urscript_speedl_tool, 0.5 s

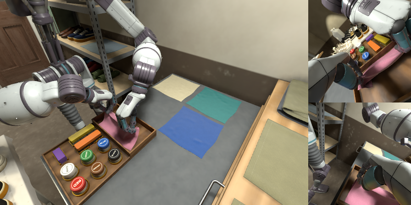R -263 519 560, -10 99 8, 67 1 75, 0, tips 23 66 148, 30 81 153, 6 65 152. L -110 519 447, 13 99 -12, 66 0 75, 0, tips 24 -56 152, 30 -76 153, 6 -61 155. Base. Camera 606, -1 64 77, 100 2 0

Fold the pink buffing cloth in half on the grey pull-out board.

speedl(in_tool([0.011, 0.004, -0.067, 0.01, 0.07, 0.00]), a=5) # right
rq_move(255) # right
set_thumb([0.000, 0.000, 0.000]) # right
set_index([0.000, 0.000, 0.000]) # right
set_middle([0.000, 0.000, 0.000]) # right
speedl(in_tool([-0.010, 0.005, -0.067, 0.00, -0.09, 0.00]), a=5) # left
rq_move(255) # left
set_thumb([0.000, 0.000, 0.000]) # left
set_index([0.000, 0.000, 0.000]) # left
set_middle([0.000, 0.000, 0.000]) # left
set_base([0.000, 0.000, 0.000])
